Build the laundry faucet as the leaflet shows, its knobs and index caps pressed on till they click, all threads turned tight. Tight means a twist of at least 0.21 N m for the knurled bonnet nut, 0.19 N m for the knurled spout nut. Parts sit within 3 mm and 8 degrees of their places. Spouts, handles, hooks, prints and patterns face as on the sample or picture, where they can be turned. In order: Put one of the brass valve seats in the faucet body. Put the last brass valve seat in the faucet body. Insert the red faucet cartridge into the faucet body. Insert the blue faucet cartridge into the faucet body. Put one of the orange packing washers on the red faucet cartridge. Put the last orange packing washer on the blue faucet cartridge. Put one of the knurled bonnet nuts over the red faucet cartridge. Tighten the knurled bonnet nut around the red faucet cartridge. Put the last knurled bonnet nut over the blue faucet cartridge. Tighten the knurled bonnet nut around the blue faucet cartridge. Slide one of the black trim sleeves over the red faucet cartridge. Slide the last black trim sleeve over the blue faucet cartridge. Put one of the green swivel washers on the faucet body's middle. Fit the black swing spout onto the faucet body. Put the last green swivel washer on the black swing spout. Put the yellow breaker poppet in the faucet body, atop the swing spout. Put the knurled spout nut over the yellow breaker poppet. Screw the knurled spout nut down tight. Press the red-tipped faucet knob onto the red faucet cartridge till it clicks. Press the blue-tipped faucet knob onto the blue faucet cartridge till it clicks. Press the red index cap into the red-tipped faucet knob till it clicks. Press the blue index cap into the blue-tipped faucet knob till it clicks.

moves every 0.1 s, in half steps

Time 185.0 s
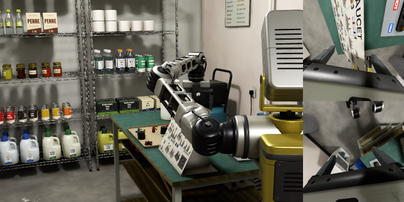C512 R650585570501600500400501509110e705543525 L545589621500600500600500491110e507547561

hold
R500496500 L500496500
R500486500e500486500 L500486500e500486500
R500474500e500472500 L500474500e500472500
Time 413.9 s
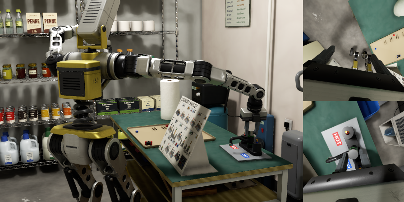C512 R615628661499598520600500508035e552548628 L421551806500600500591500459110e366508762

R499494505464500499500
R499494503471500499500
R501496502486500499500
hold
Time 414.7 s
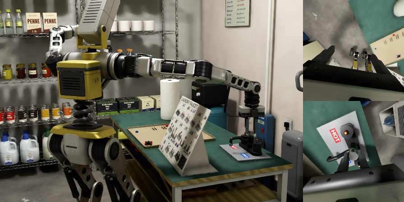C512 R615627662500600500600500508027e553549633 L421551806500600500591500459110e366508762

hold
hold
hold
R499502498500544500500
R499504498500590500500
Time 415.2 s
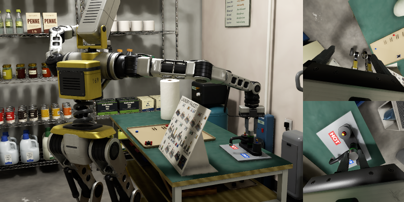C512 R615627662500600500599500485027e553549633 L421551807500600500591500459110e366508762

R499504498500606500500
R499506498500608500500
R497506499501608502500
R497506499501608502500
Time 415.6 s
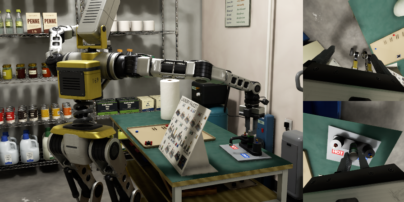C512 R615627662500600500557500418027e553549633 L421551807500600500591500459110e366508762

R497506499500608500500
R497506499500608500500
R497506499501608502500
R498506501501608502500
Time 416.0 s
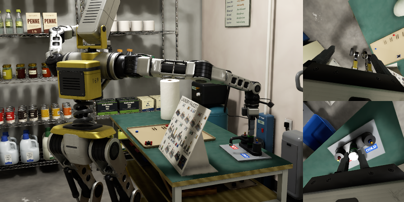C512 R616627661500600500480500402027e553549633 L421551807500600500591500459110e366508762

R498506501502610499500e502494499
R498506501502610499500
R498506501503608501500
R498506501503608501500
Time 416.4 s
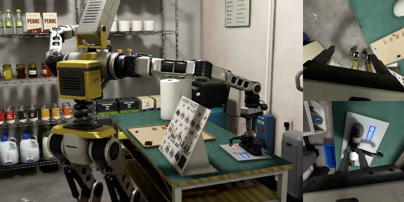C512 R615627661500600499415500448027e553548634 L421551807500600500591500459110e365508762

R498506501502608499500
R499506503502608499500
R499506503502608499500
R499506503502608499500
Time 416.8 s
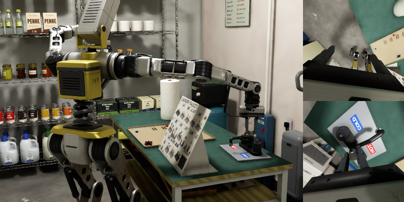C512 R615627661500600499404500527027e553549634 L421551806500600500591500459110e365508762

R499506503502608499500
R499506503502602499500
R501506502502564499500
hold
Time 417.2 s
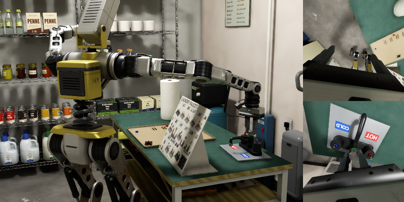C512 R615627661499600500434500575027e553549634 L421551806500600500591500459110e365508762

hold
hold
R501506502502500499510
R501506502501500497508
hold
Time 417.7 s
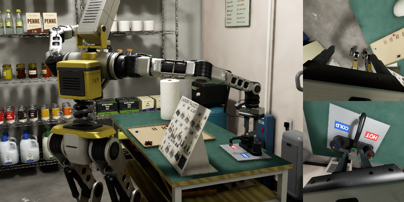C512 R615628662500600500434500575035e553549633 L421551806500600500591500459110e365508762

R500500500500502500500
R500498500500476500500
R501500502500430500500
R500500500500400500500
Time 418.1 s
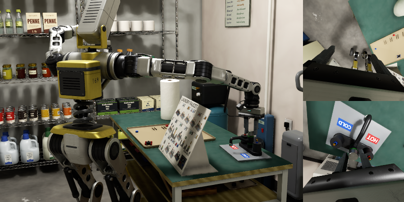C512 R615628662500600500418500557035e553549633 L421551807500600500591500459110e365508762

R500498500500392500500e503494501
R500498500500390500500
R501498502500390500500
R500500500500390500500
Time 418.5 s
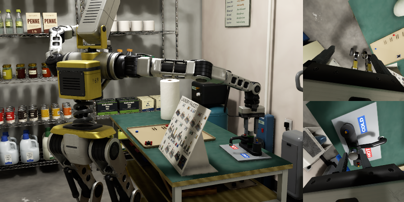C512 R615627662500600500402500479035e553548633 L421551807500600500591500459110e365508762

R500500500500390500500
R499500498500390500500
R500500500500392500500
R500500500499392498500
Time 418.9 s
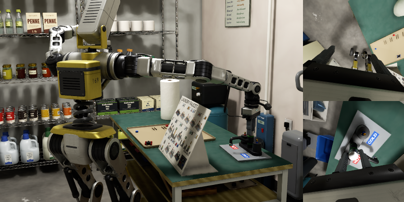C512 R615627662500600500450500413035e553549633 L421551806500600500591500459110e366508762

R500500500499390498500
R500498500500390500500
R500498500500390500500
R500500500500390500500
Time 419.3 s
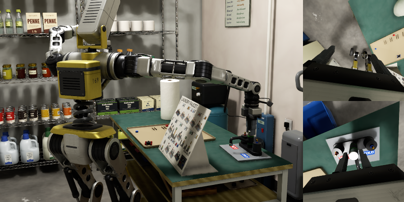C512 R615627662500600500531500405035e553549633 L421551806500600500591500459110e366508762

R500500500500390500500
R500500500500390500500
R500500500500390500500e505494504
R500500500500390500500
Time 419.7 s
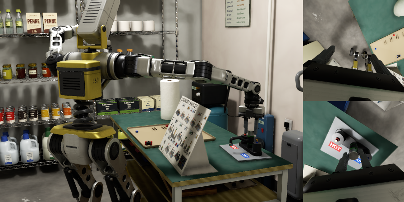C512 R615627661500600500591500459035e553549633 L421551806500600500591500459110e366508762

R501500502500390500500
R499502498499390498500
R500500500500392500500
R500498500500392500500
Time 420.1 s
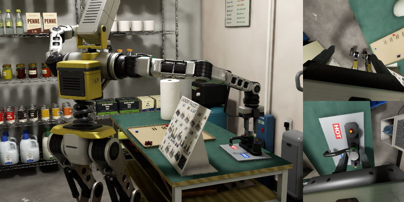C512 R615627662500600500592500540035e553549633 L421551806500600500591500459110e366508762

R500500500500390500500
R500500500500390500500
R500500500500390500500
R500500500500390500500
